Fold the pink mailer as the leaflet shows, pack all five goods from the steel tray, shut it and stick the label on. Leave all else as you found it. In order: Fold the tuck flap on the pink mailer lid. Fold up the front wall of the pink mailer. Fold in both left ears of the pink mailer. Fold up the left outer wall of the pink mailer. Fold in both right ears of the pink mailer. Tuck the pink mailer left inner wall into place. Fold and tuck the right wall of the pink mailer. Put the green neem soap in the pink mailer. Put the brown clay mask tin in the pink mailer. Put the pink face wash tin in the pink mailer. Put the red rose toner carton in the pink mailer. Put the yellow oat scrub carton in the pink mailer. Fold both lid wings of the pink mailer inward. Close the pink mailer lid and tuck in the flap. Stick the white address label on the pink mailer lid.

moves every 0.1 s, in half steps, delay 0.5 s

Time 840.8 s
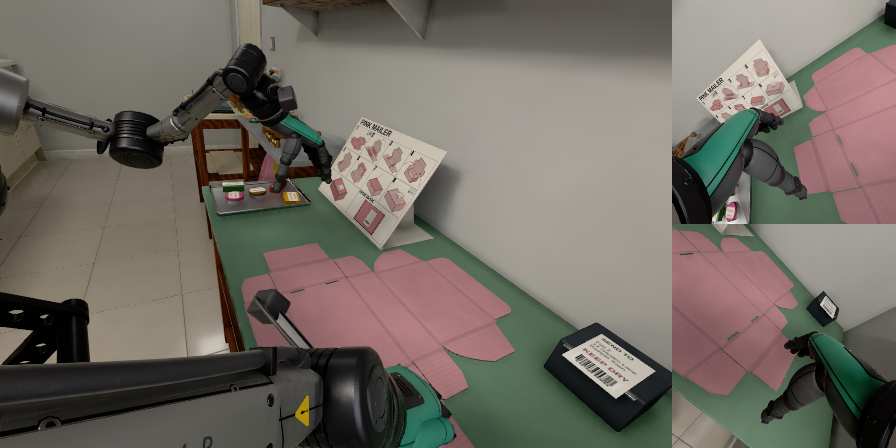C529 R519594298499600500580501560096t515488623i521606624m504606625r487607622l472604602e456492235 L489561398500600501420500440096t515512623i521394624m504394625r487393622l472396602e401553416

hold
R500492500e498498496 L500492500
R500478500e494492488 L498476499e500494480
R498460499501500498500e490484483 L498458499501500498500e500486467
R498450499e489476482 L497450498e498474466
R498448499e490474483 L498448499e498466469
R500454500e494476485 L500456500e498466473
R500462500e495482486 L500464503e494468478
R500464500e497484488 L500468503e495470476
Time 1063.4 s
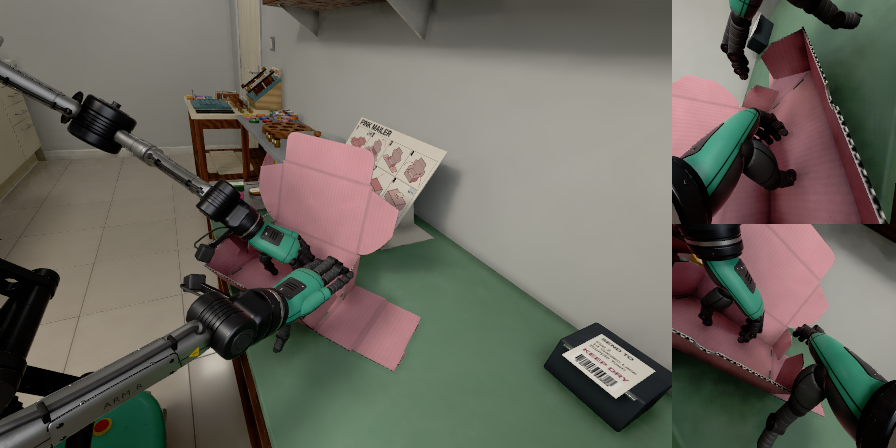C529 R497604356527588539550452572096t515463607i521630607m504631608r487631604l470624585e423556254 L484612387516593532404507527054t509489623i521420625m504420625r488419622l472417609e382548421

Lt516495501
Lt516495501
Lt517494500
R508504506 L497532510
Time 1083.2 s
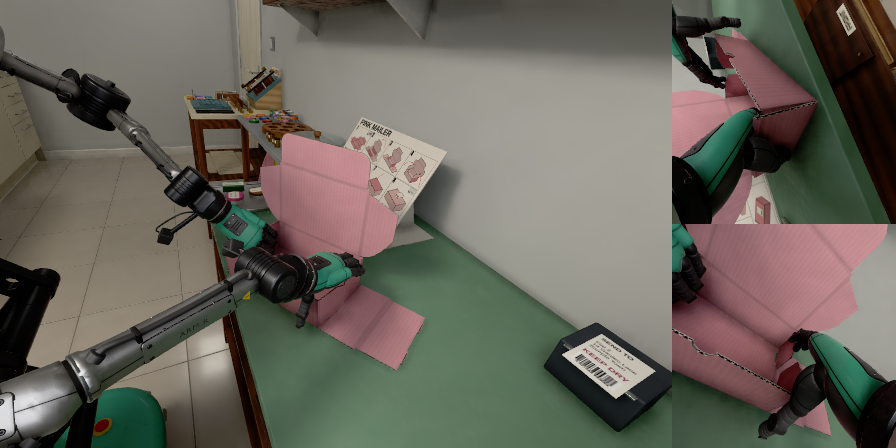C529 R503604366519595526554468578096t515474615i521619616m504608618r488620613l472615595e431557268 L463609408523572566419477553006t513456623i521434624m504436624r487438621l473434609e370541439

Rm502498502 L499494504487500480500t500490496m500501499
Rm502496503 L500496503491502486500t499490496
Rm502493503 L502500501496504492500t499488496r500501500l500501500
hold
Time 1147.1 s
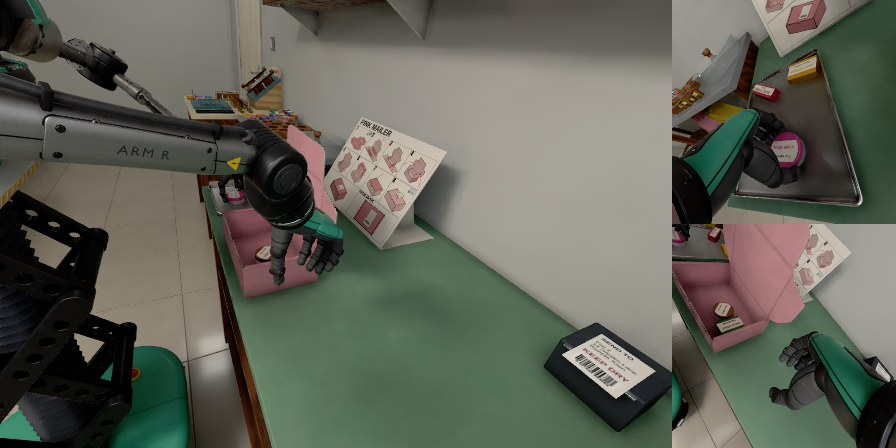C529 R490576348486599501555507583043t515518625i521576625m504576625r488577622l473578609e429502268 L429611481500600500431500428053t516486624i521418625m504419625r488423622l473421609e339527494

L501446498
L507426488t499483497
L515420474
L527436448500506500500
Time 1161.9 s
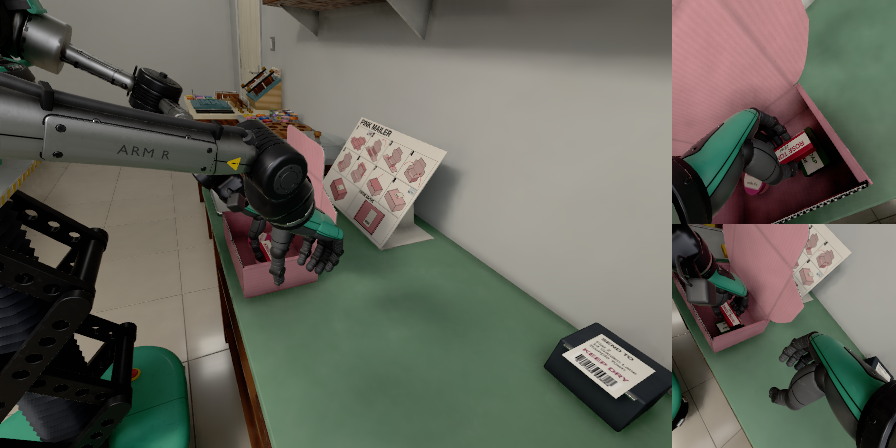C529 R490576348486599501555507583043t515518625i521576625m504576625r488577622l473578609e429502268 L473600398500600500410500456041t515482625i522426626m504427625r488428623l473429610e396533453

L445502606500502500500e427488587
L445504603l500499500e420486580
L447502603502504501500e416482572
L454504608500510503500e411476565
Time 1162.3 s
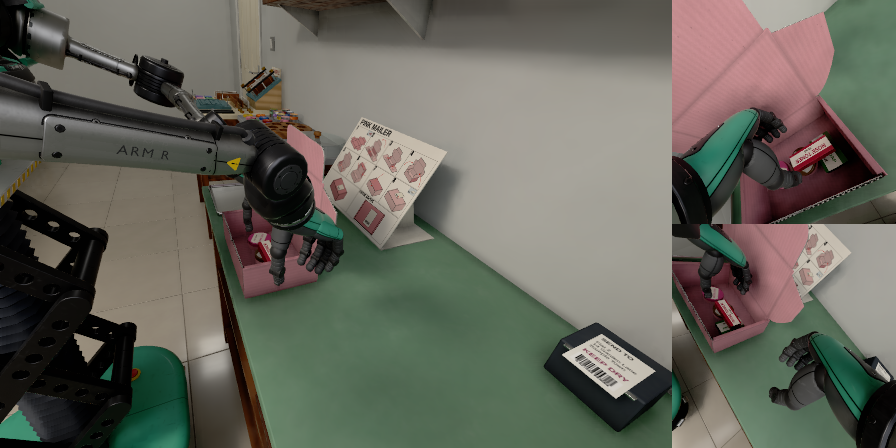C529 R490576347486599502555507583043t515518625i521576625m504576625r488577622l473578609e429502268 L468588407500600500410500456069t515495625i521412625m504412625r488413622l473412609e390528466

L461506608499516502500e405474559
L473504610500518500500e412472547
L485506609500518500500e428474533
L517506603500514500500e462480517
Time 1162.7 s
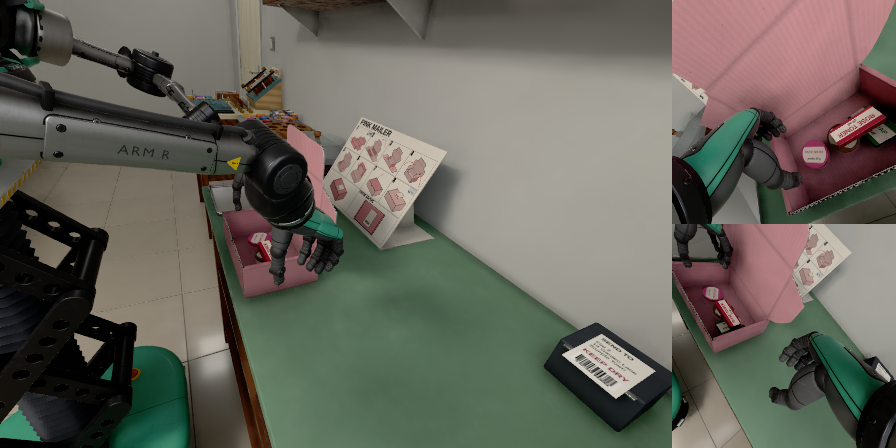C529 R490576348486599502555507583043t515518625i521576625m504576625r488577622l473578609e429502268 L456588430501600500409501458069t515496625i521411625m504412625r488411622l473410609e373525484

L547506598500508500500e500488503
L565504597500504500500e524492495
L569508592501504498500e536498489
L566512582e542504484
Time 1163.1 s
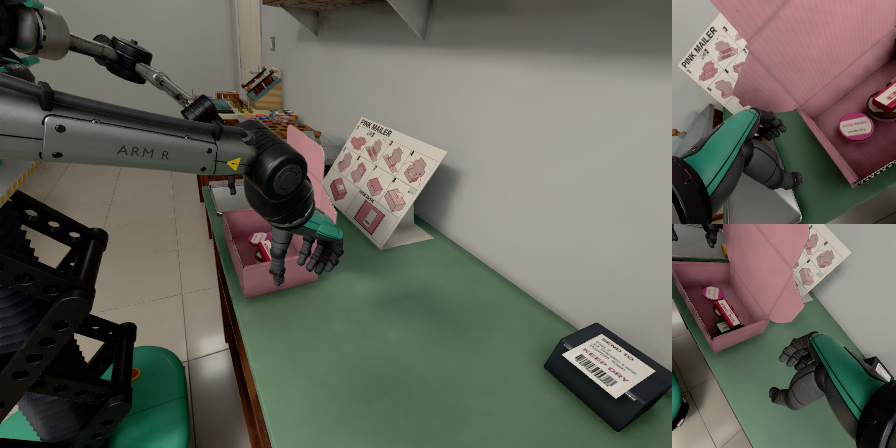C529 R490576348486599501555507583043t515518625i521576625m504576625r488577622l473578609e429502268 L449590450500600500405500467069t515496625i521411625m504412625r488411622l473410609e358521493

L560524570500502497500e548510479
L550544543
L540556520
L522540504
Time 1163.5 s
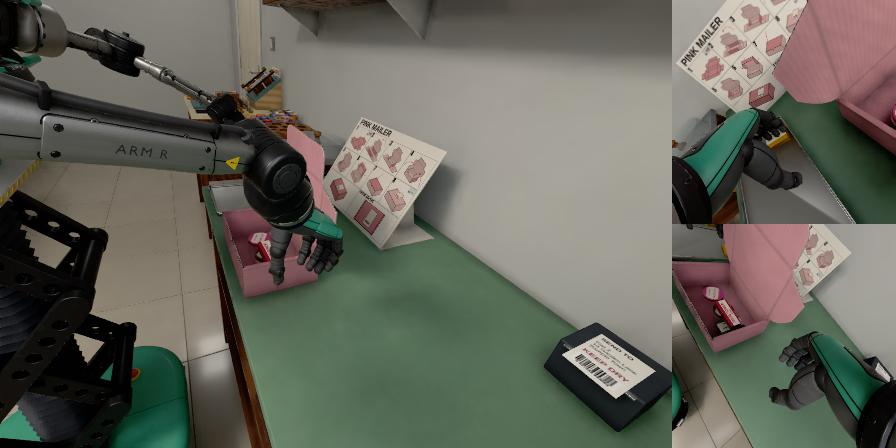C529 R490576348486599501555507583043t515518625i521576625m504576625r488577622l473578609e429502268 L459591475499600500403499475069t515496625i521411625m504412625r488411622l473410609e358517494

L507514498
L500502497
hold
hold
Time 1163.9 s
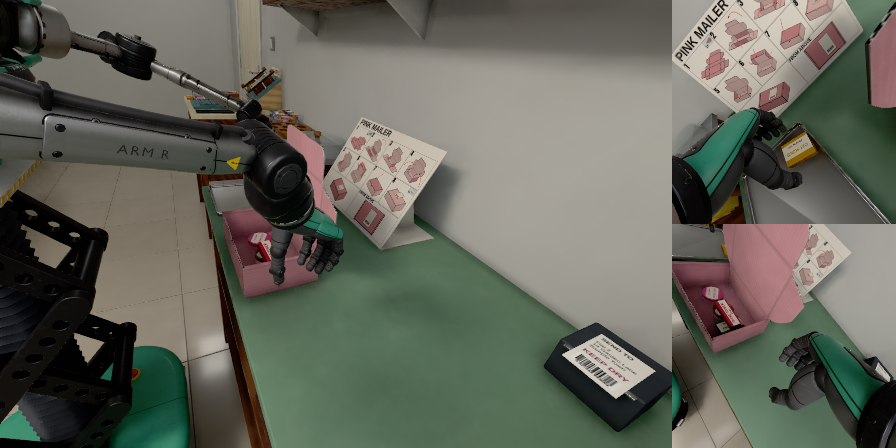C529 R490576348486599501555507583043t515518625i521576625m504576625r488577622l473578609e429502268 L470597487500600500403500477069t515496625i521411625m504411625r488411622l473410609e366520490

hold
L503524500t500496500i500507500m500506500r500506500l499504500
L504546501t500490500i500512500m500511500r500511500l499510500
L504548501t500489500i500513500m500512500r500512500l499510500
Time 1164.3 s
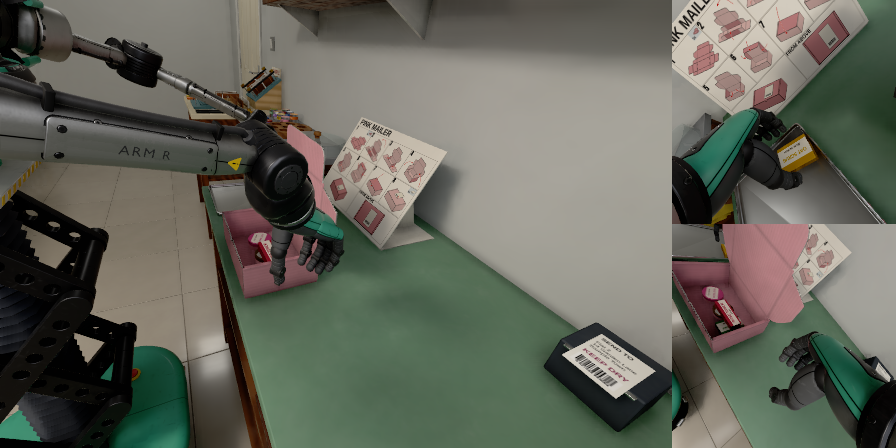C529 R490576348486599501555507583043t515518625i521576625m504576625r488577622l473578609e429502268 L473602488500600500403500477069t515496625i521411625m504411625r488411622l473410609e369522487

L504534501t500490500i500512500m500512500r500512500
L500518500t500490500i500504501m500511500r500511500l500507499
Lt500501500i501500500m500500499r500505500l500505500
Lt501493499i500502499m500499499r500501500
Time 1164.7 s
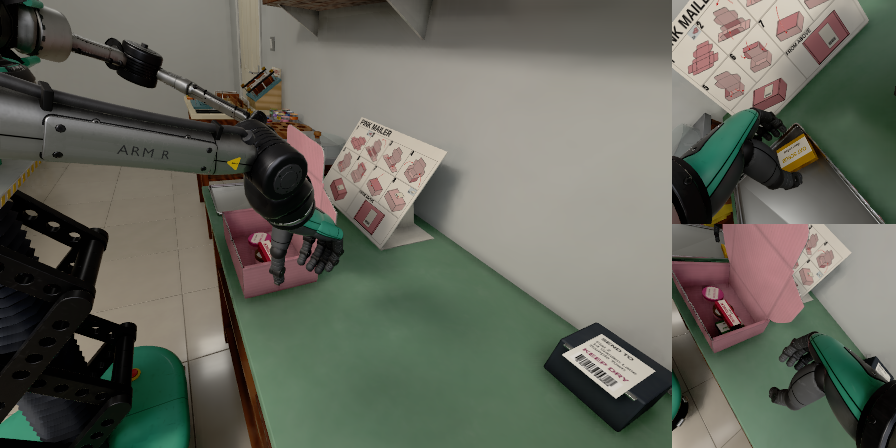C529 R490576348486599501555507583043t515518625i521576625m504576625r488577622l473578609e429502268 L473604488501600500403501477068t515495625i521413625m504412625r488412622l473411609e370523487

Lt500486498i500506499m500500499r500501499l500501500
Lt500481497i500508499m500504499
Lt500483497
Lt500481497i500511498m500507499l500503500
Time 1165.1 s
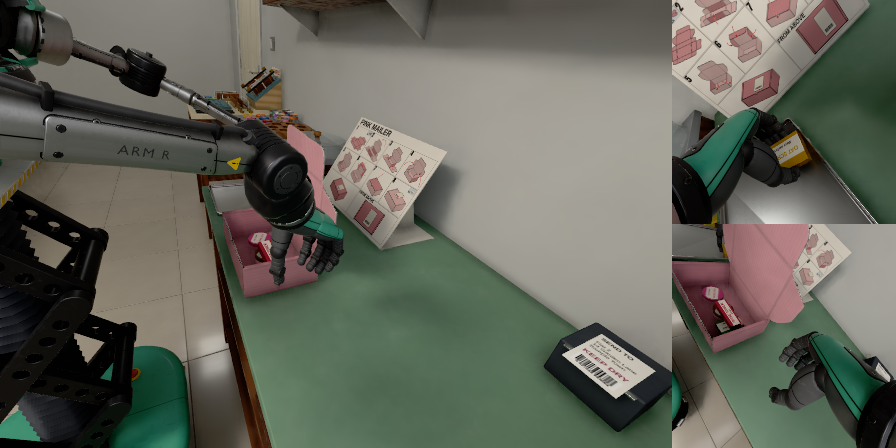C529 R490576348486599501555507583043t515518625i521576625m504576625r488577622l473578609e429502268 L474611488501600500403501477046t515487625i521425626m504426626r487426622l472424609e372527484

Lt500482497
L502496501
L500476500
L500450500
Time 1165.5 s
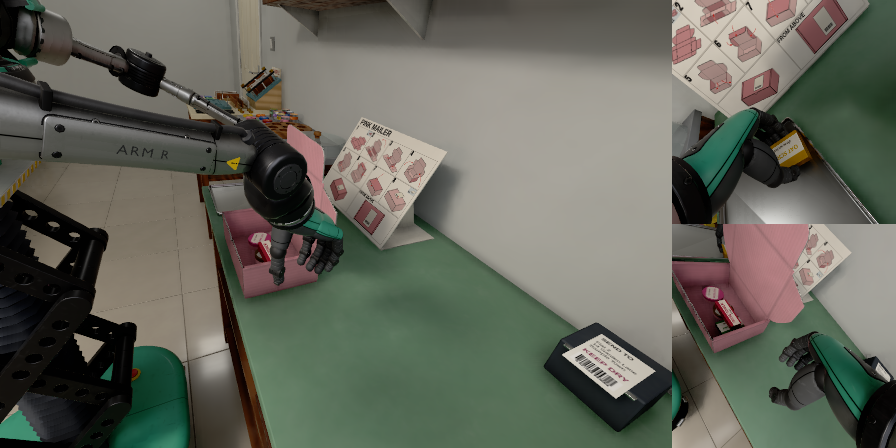C529 R490576348486599501555507583043t515518625i521576625m504576625r488577622l473578609e429502268 L473612488501600500403501477045t516485624i521426625m504425625r487425621l473429609e372527484

L490430500
L478426496e469458532
L464434481500498500500
L453452459499496502500
L446468439499494502500
L442482424499492502500
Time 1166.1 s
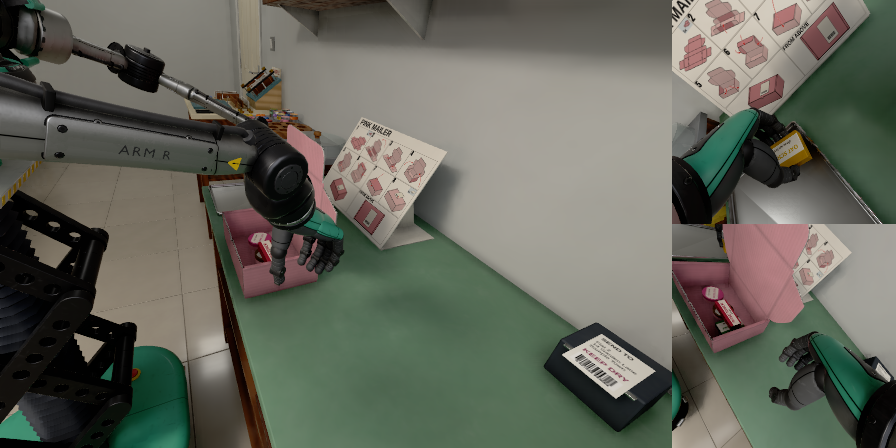C529 R490576348486599501555507583043t515518625i521576625m504576625r488577622l473578609e429502268 L473605488501600500403501477045t516485624i521426625m504425625r487425621l473429609e371525486

L440488417500490503500
L443490417500490503500
L451490415499490502500e494500501
L462490411498490503500
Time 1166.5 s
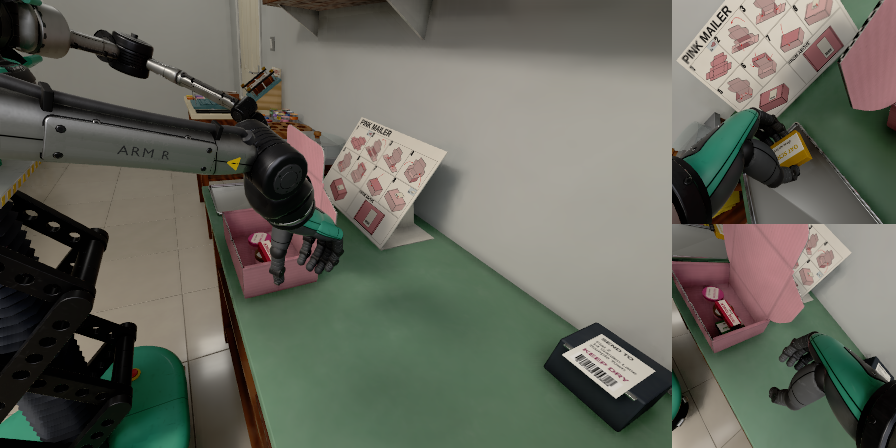C529 R490576348486599501555507583043t515518625i521576625m504576625r488577622l473578609e429502268 L465592483501600500403501475045t515485624i521426625m504426625r487425621l473429609e362518492

L487492408499492502500
L511496406499492502500t499482497r501502500
L528496406500494503500
L537496408500494503500e582514454
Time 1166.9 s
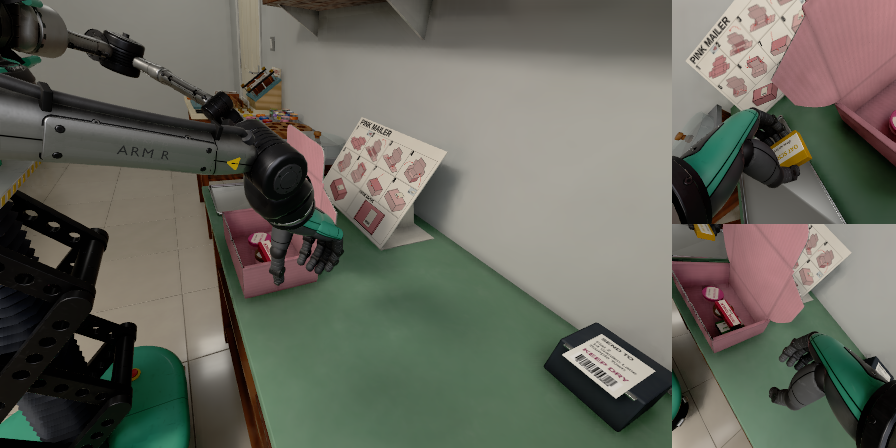C529 R490576348486599501555507583043t515518625i521576625m504576625r488577622l473578609e429502268 L452589463501600501406501466045t515485624i521426625m504426625r487425621l473429609e354518495

L538496406500494500500e581512449
L537496408500494500500e575514444
L534502418500496500500e565516441
L529506432500496500500e550514447
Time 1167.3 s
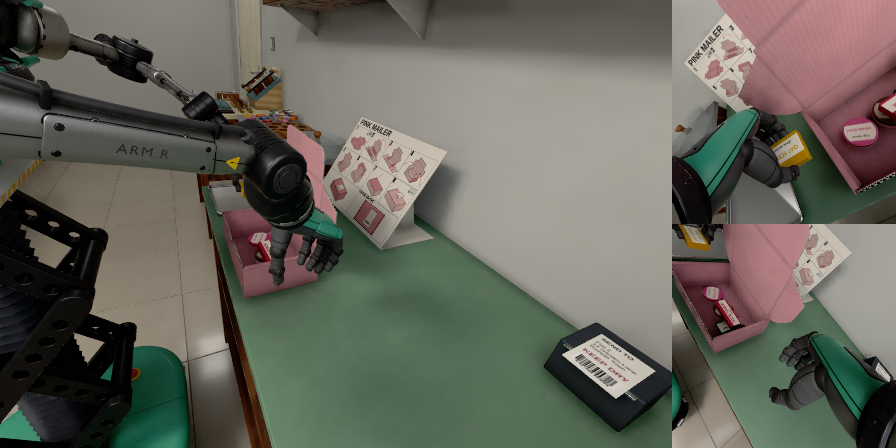C529 R490576348486599501555507583043t515518625i521576625m504576625r488577622l473578609e429502268 L453587443500600500408500461045t515485624i521426625m504425625r488425622l473429609e366522489

L516506459
hold
hold
hold
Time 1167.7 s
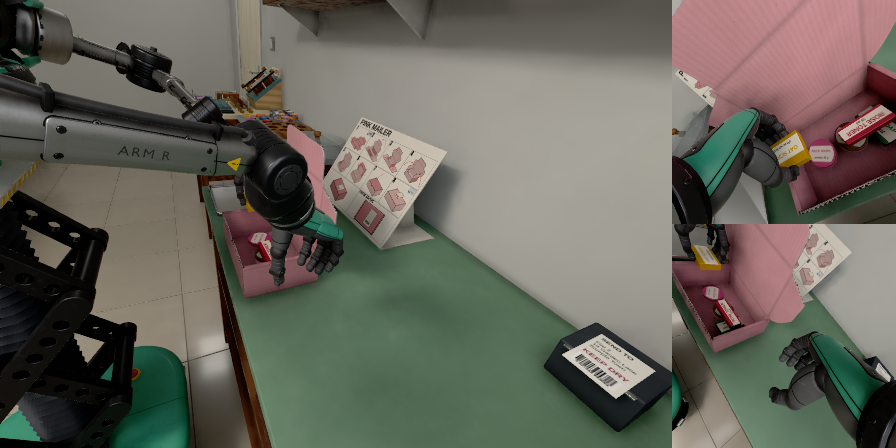C529 R490576348486599501555507583043t515518625i521576625m504576625r488577622l473578609e429502268 L461587423500600500410500457045t515485624i521426625m504425625r488425622l473429609e382525477

hold
L500532500
L499564502
L498572503
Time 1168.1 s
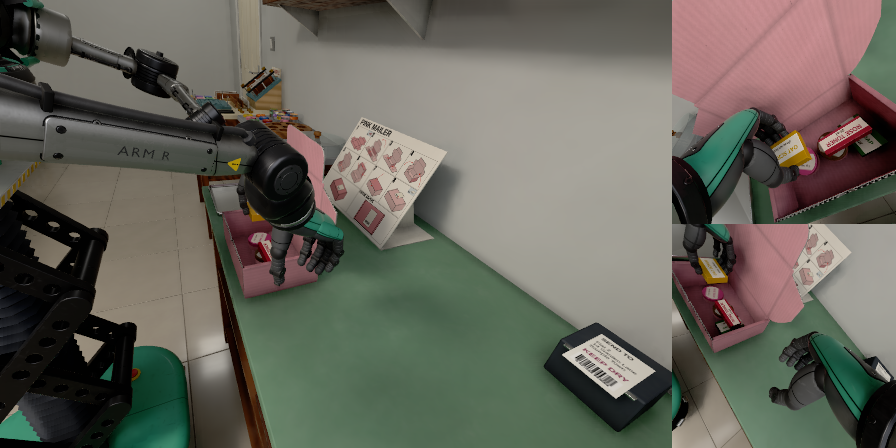C529 R490576348486599501555507583043t515518625i521576625m504576625r488577622l473578609e429502268 L463588418500600500410500456045t515485624i521426625m504425626r488425622l473429609e386526473

L498564503e498522489
L499548502
L500530500
L498514499
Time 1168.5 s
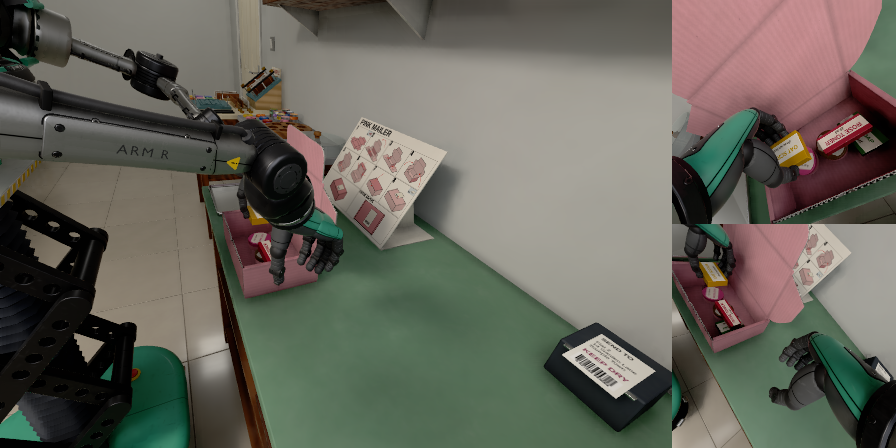C529 R490576348486599501555507583043t515518625i521576625m504576625r488577622l473578609e429502268 L463593418500600500410500456045t515485624i521426625m504425626r488425622l473429609e385527473

L498504499
hold
hold
R511498508511510506500 Lt500491499i500505499m500504499r500501500
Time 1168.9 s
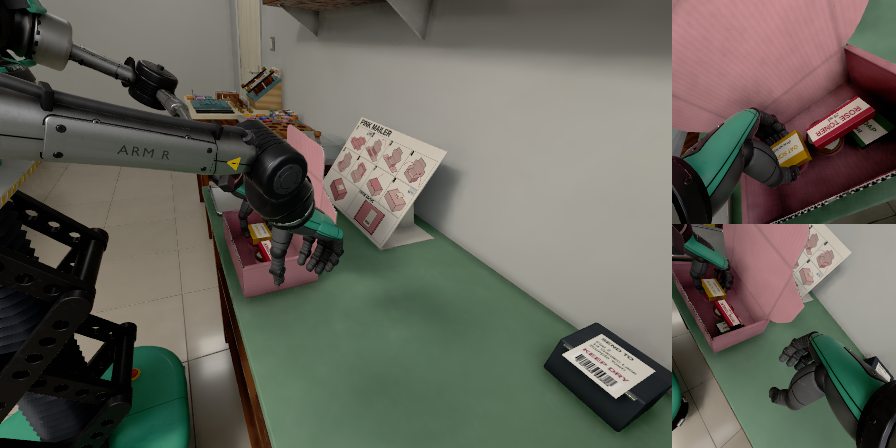C529 R490576348486599501555507583043t515518625i521576625m504576625r488577622l473578609e429502268 L463605419500600500410500456045t515485624i521426625m504425626r488425622l473429609e385533470

R521496518522520514500 Lt500499500i500500501m500501500r500500501
R526496522527522518500 Lt500501500i500499500m500499500r500499500l500499500
R526496522526522515500 Lt500501500i500498500m500498500r500498500l500498500
R524494521526524515500 Lt500502500i500498500m500497500r500497499l500497500
R520494520525522514500 L501498496t500502500i500497500m500497500r500497500l500496500
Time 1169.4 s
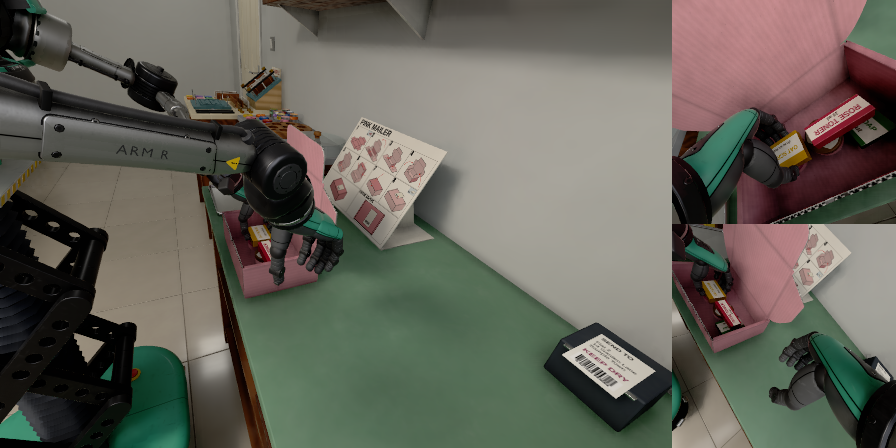C529 R490576348486599501555507583043t515518625i521576625m504576625r488577622l473578609e429502268 L463606419500600500410500456045t515485624i521426625m504425625r488425622l473429609e385534470

R512498511517514508500 L512490474t500506500i500493500m500493500r500492500l500489500
R505500504 L523482452t500503500l500487500
L529478442t500501500
L530478440e536494449
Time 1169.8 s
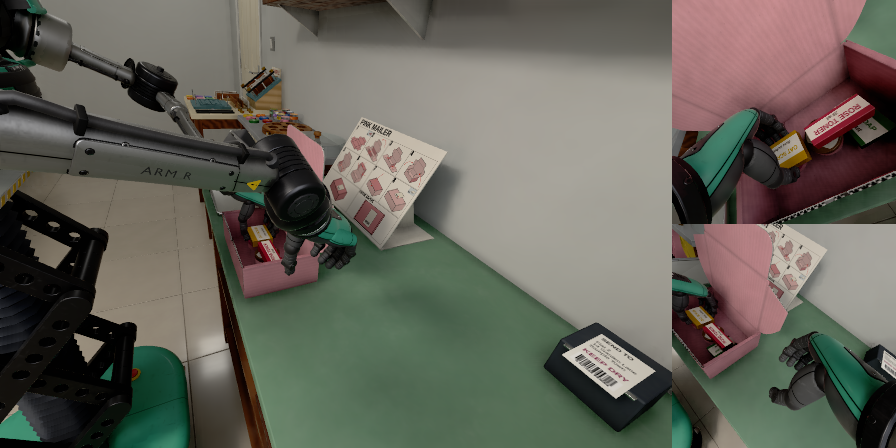C529 R495575353476595522567500574043t515518625i521576625m504576625r488577622l473578609e432502270 L463606419500600500410500456048t515487624i521424626m504424626r488424622l473429609e385534470

R498500499 L530476440e536490449
L525476446500498500500e531492453
L514486468
L506492489
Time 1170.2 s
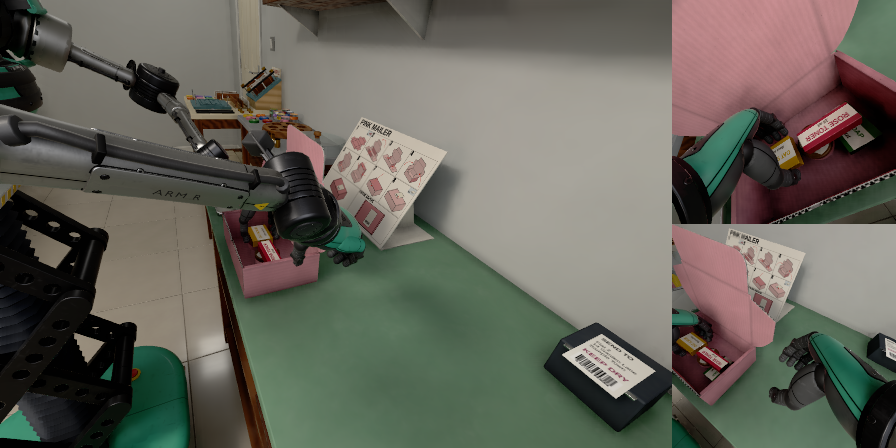C529 R497574356473589536575496566043t515518625i521576625m504576625r488577622l473578609e433503271 L465604413500600500410500456059t515492624i521418626m504418626r488417622l473418610e388534466

L500498500
hold
hold
hold
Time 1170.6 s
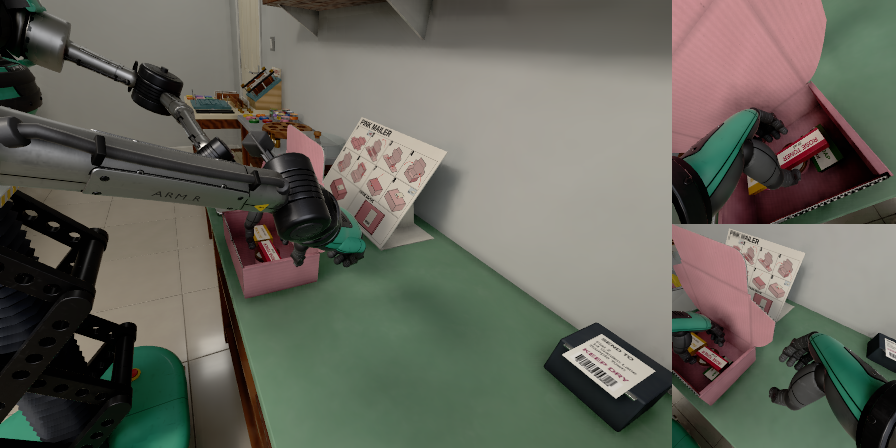C529 R497574356473590536575496566043t515518625i521576625m504576625r488577622l473578609e433503271 L472599400500600500411500455059t515491624i521417626m504416625r488415622l473413609e396533454

hold
R498498499
hold
hold
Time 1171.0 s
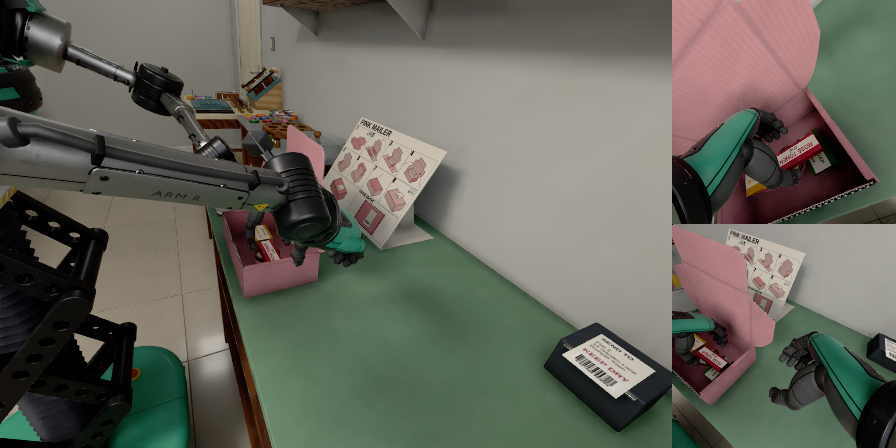C529 R497574356473590536575496566043t515518625i521576625m504576625r488577622l473578609e433503271 L472599399500600500411500455059t515491624i521417626m504416625r488415622l473413609e396533454

hold
R510498510511510506500 L501466486t500494500i500505500m500505500r500505500l500504500
R518498519522520514500 L501434476498500499500
R523498520528522516500 L493432500492500494500t500494500i500505500m500505500r500505500l500504500
R523498520526522515500 L483450540484496491500t500496500i500504500m500504500r500505500l500504500
R523496522526524515500e507522508 L471466576478494486500t501493499i500504499m500502499e442494597
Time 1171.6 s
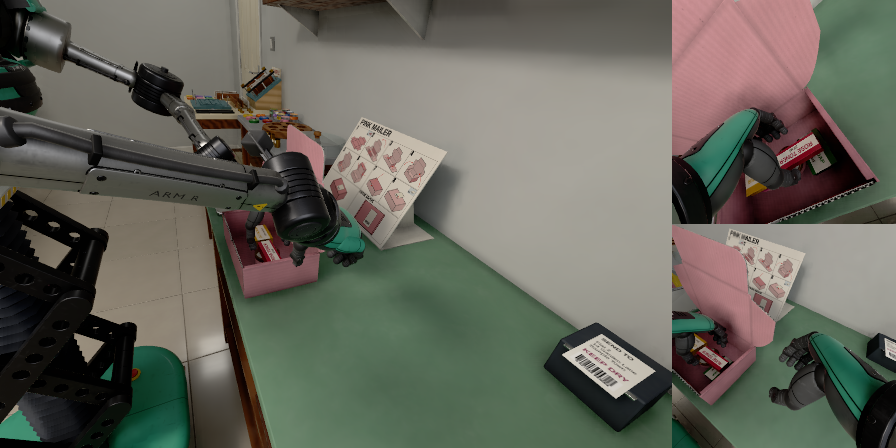C529 R497574356473590536575496566043t515518625i521576625m504576625r488577622l473578609e432503271 L472599399500600500411500455059t515491624i521417626m504416625r488415622l473413609e396533454

R521496526526524515500e504528505 L462478594472494481500t500499500i500502500m500502500r500502500l500501500e416496612
R520498523526524515500e504528505 L457482600469494482500t500495500i500504500m500502500l500501500e394500611
R520496523526524515500e502530507 L453482599469494482500t500502500i500499500m500501500e382498596
R519498522526522515500e501534506 L452482597469494482500t500501500e373492582
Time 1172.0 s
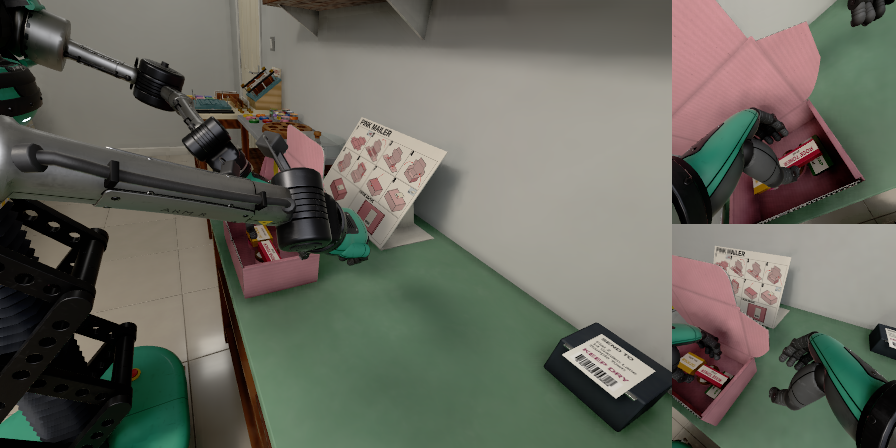C529 R501573360471580553584494555043t515518625i521576625m504576625r488577622l473578609e435505273 L471587398503600496411501455049t515485625i521422626m504421626r488420622l473418609e394530460

R514498525523520512500e496538505 L452482597469494482500m500499500e369486567
R501498536516514509500e498532506 L452484597469492482500e370478552
R488500546509508504500e502522507 L454484598470492480500e375470539
R479498554504504501500e506514509 L459484597470494480500
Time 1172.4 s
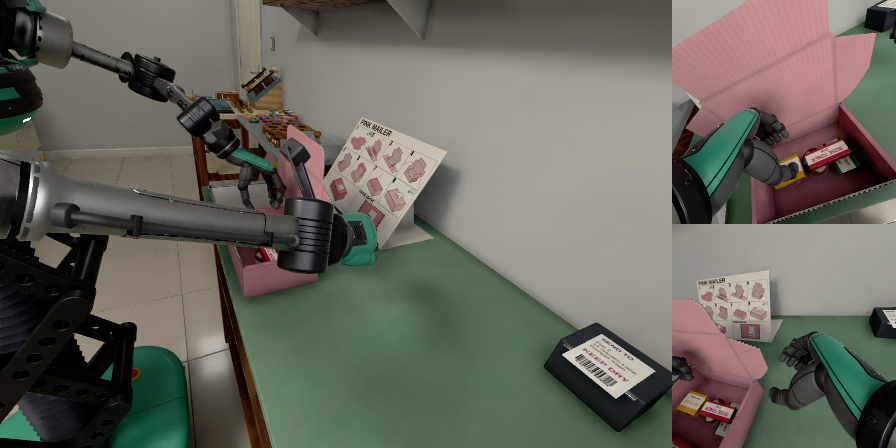C529 R505572366473566570591495540043t515518625i521576625m504576625r488577622l473578609e435509274 L465583415515597479413503451042t515481624i521425625m504424625r488423622l473420609e379529478

R475500554e507512510 L470486593469494482500
R483498532e504504505 L504484581467494480500
R494500511e500504503 L541486569469494482500
L564488558472494481500
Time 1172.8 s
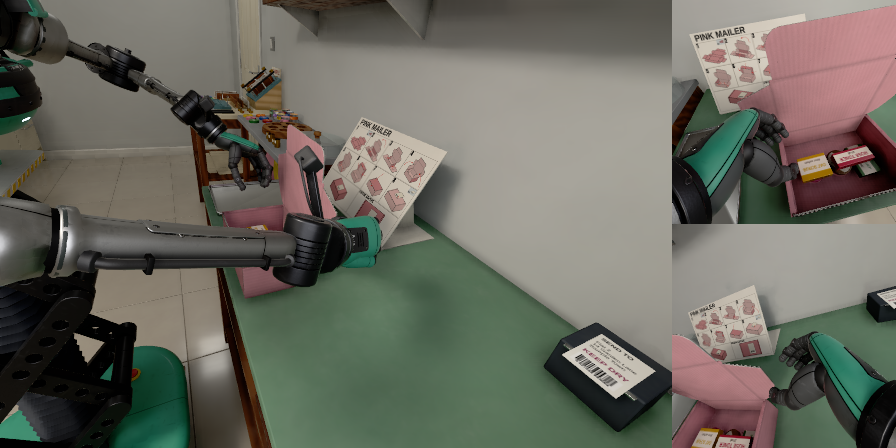C529 R508572372478552583596500526043t515518625i521576625m504576625r488577622l473578609e435517276 L455579435530586458416503446043t515482624i521424625m504424625r488423622l473421609e351526493

L569488545473494482500
L557492511481494488500
L541494476492496494500
L531498453
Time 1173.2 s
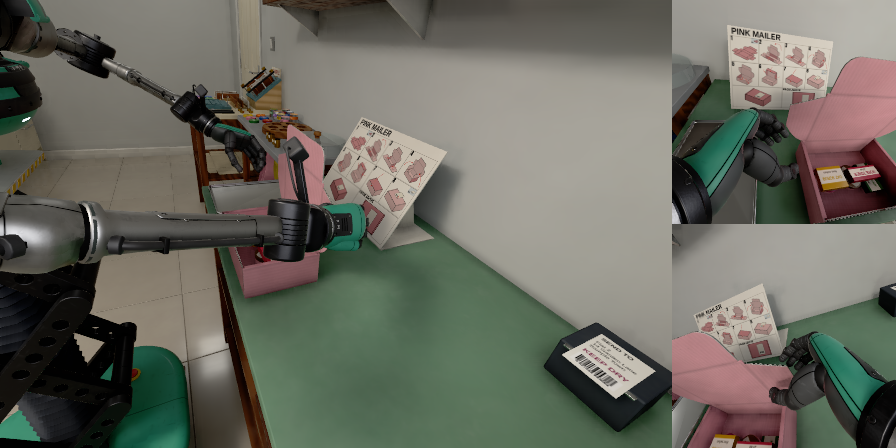C529 R503571382479550584597499525043t515518625i521576625m504576625r488577622l473578609e436519278 L451574456545566440419502441044t515482624i521424625m504424625r488423622l473421609e333521497

L526500449
L517500468500500500500
L506500489
hold
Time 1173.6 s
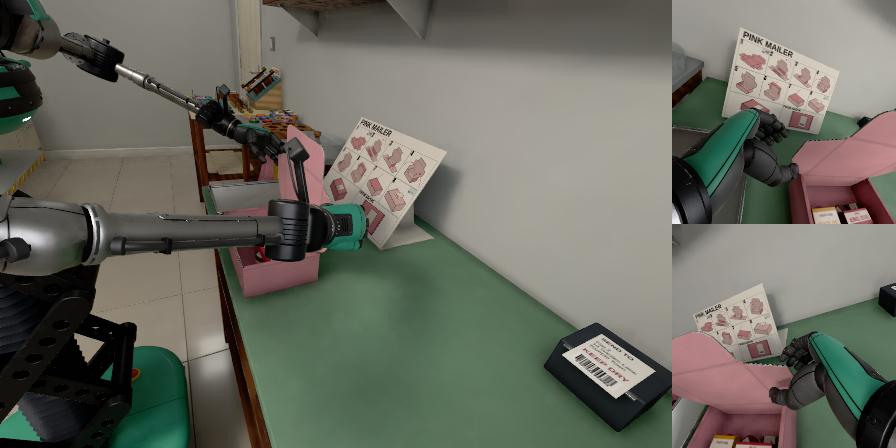C529 R504572382479550584597500525043t515518625i521576625m504576625r488577622l473578609e436519278 L465572461553550432421500438044t515482624i521424625m504424625r488423622l473421609e340526495

hold
hold
hold
L501498498
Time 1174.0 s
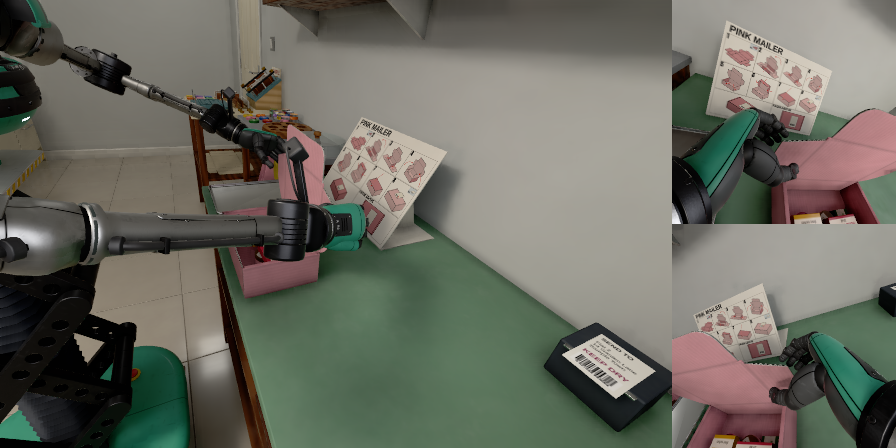C529 R504572382479550584597500525043t515518625i521576625m504576625r488577622l473578609e436519278 L469572454554550432422500438044t515482624i521424625m504424625r488423622l473421609e344531493

hold
hold
hold
Rt500505500i500495500m500495500r500495500l500495500 Lt500495500i500504500m500505500r500506500l500504500
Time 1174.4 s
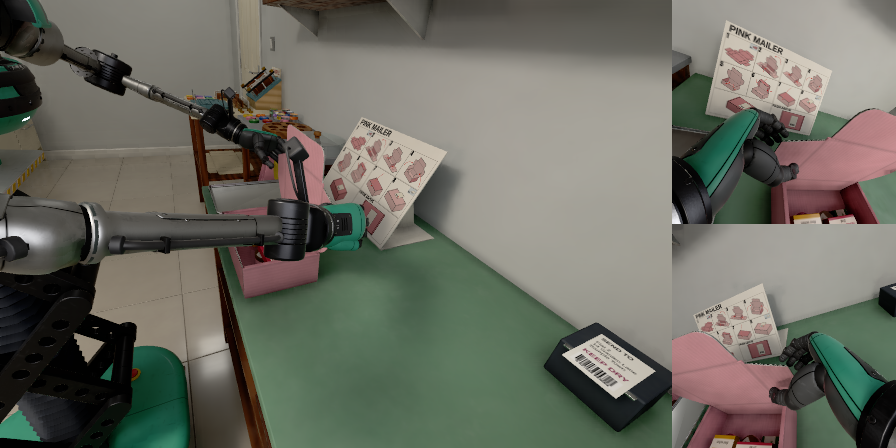C529 R504571382479550584597500525043t515518625i521576625m504576625r488577622l473578609e436519278 L469572454554550432422500438044t515482624i521424625m504424625r488423622l473421609e344531493

hold
Rt500505500i500495500m500495500r500495500l500495500 Li500504500m500505500r500506500l500504500
Rt500505500i500495500m500495500r500495500l500495500 Lt500496500i500504500m500505500r500506500l500504500
Rt500505500i500495500m500495500r500495500l500495500 Lt500496500i500504500m500505500r500506500l500504500
Rt500505500i500495500m500495500r500495500l500495500 Li500504500m500505500r500506500l500504500
Rt500505500i500495500m500495500r500495500l500495500 Lt500496500i500504500m500505500r500506500l500504500
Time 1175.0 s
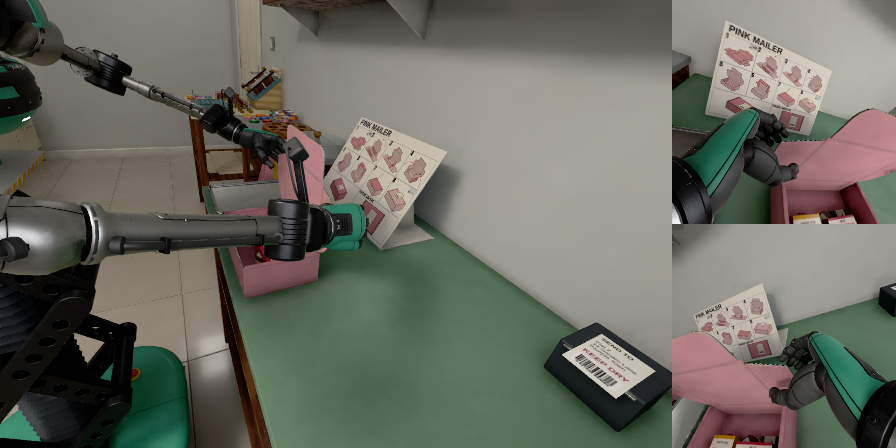C529 R504572382479550584597500525042t515518625i521575625m504575625r488576622l473578609e436519278 L469572453554550432422500438042t515482624i521424625m504424625r488424622l473422609e344531493

Rt500505500i500495500m500495500r500495500l500495500 Lt500496500i500504500m500505500r500506500l500505500
Rt500505500i500495500m500495500r500495500l500495500 Lt500496500i500504500m500505500r500506500l500505500
Rt500505500i500494500m500495500r500495500l500495500 Lt500496500i500504500m500505500r500506500l500505500
Rt500505500i500494500m500495500r500495500l500495500 Lt500496500i500504500m500505500r500506500l500505500
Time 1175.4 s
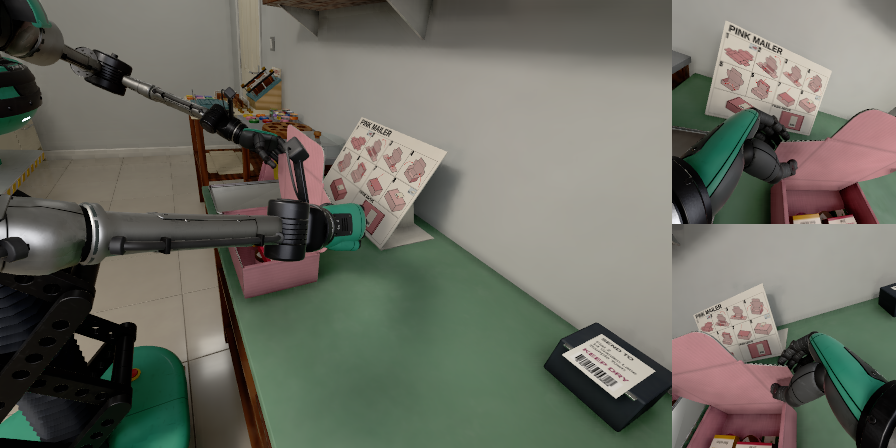C529 R504572382479550584597500525028t515525625i521568625m504568625r488569622l473571609e436519278 L469572453554550432422500438030t515476624i521430625m504431625r488433622l473427609e344531493

Rt500505500i500494500m500494500r500495500l500495500 Lt500496500i500504500m500505500r500506499l500505500
Rt500506500i500494500m500494500r500495500l500495500 Lt499496500i500504500m500505500r500506499l500505500
Rt500506500i500494500m500494500r500495500l500495500 Lt499495500i500504500m500505500l500505500
Rt500503500i500496500m500497500r500494500l500495500 Lt500495500i500504500m500505500r499500500l500506500
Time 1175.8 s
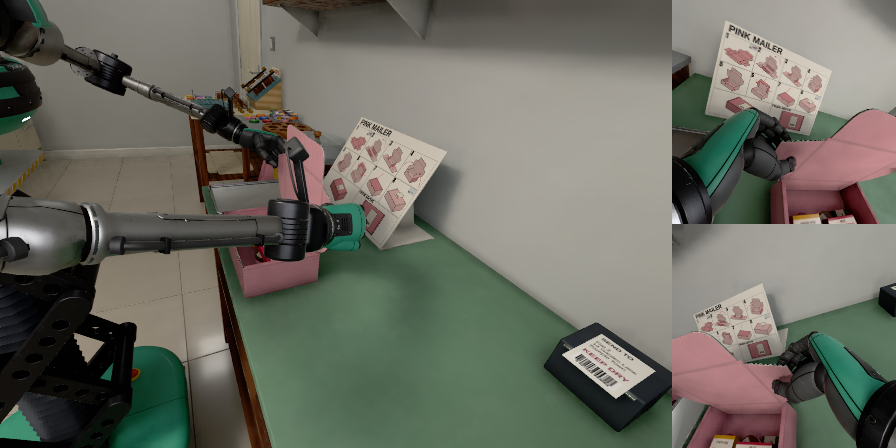C529 R504572382479550584597500525015t515531625i521561626m504562625r488562622l473564609e436519278 L469572453554550432422500438019t515471624i521435625m504438625r488441622l473434609e344531493

Rt500508497i499496498m500499499r500498499l500494500 Lt500500499i500504500m500505500r500499500l500506500
Rt501516493i499493496m501497497r500497499 L498500499t500501500i500504501l500505500
Rt502521491i499491495m501496497r501496498 Li500504500m500501499
Rr501497499 Li500506500
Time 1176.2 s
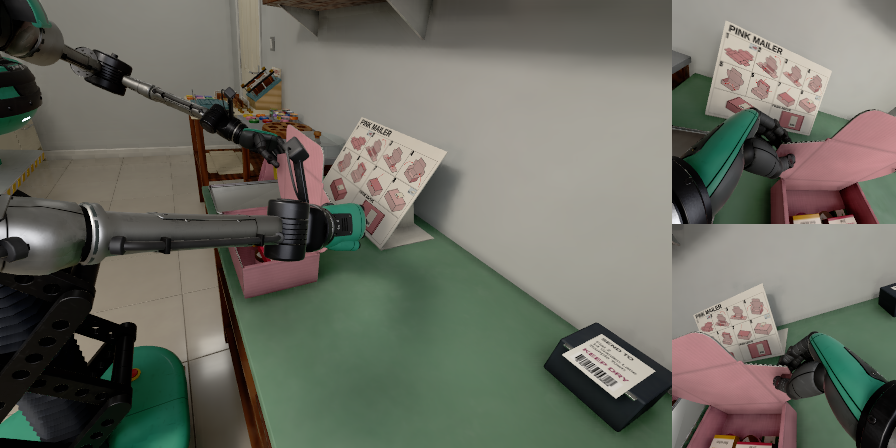C529 R504572382479550584597500525003t515537625i521554626m504555626r488556622l473558609e436519278 L469572453554550432422500438009t515466624i521440625m504444625r488447622l473440609e344531493

Ri499490496m500495498r501496498l500498500 Lt501492498i499503498m500503499r500501499l500504500
Lt501485495i499506497m501506498r500502499
Lt502480492i499507495m501507497r500503499
Rr500497499 Lt502482493m501507496r500502499
